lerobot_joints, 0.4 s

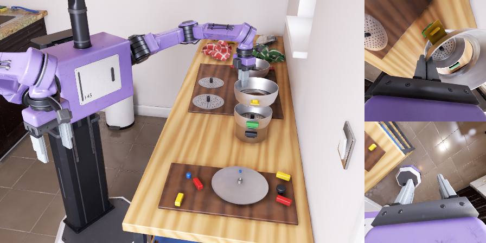R joints 161 51 30 85 85 121 -31, 483 -399 358, -1 0 -100, 8 -100 0, 60. L joints 128 85 64 98 -44 -120 -57, 461 485 212, 7 -2 -100, 94 -34 7, 7. Torso joints 735. Base. Camera 1181 -736 871, -56 64 -52, 75 66 0
{"right_j1.pos": 160.6, "right_j2.pos": 50.6, "right_j3.pos": 30.0, "right_j4.pos": 85.2, "right_j5.pos": 85.5, "right_j6.pos": 120.6, "right_j7.pos": -31.3, "right_grip.pos": 64, "left_j1.pos": 128.0, "left_j2.pos": 84.8, "left_j3.pos": 63.9, "left_j4.pos": 97.8, "left_j5.pos": -44.2, "left_j6.pos": -119.6, "left_j7.pos": -56.8, "left_grip.pos": 7, "t1.pos": 735.1, "forward.pos": 0.0, "left.pos": 0.0, "turn_left.pos": 0.0}

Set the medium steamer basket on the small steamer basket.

{"right_j1.pos": 160.7, "right_j2.pos": 50.6, "right_j3.pos": 29.9, "right_j4.pos": 85.3, "right_j5.pos": 85.4, "right_j6.pos": 120.6, "right_j7.pos": -31.3, "right_grip.pos": 64, "left_j1.pos": 125.7, "left_j2.pos": 86.7, "left_j3.pos": 62.1, "left_j4.pos": 99.9, "left_j5.pos": -49.3, "left_j6.pos": -113.1, "left_j7.pos": -60.0, "left_grip.pos": 0, "t1.pos": 735.2, "forward.pos": 0.0, "left.pos": 0.0, "turn_left.pos": 0.0}
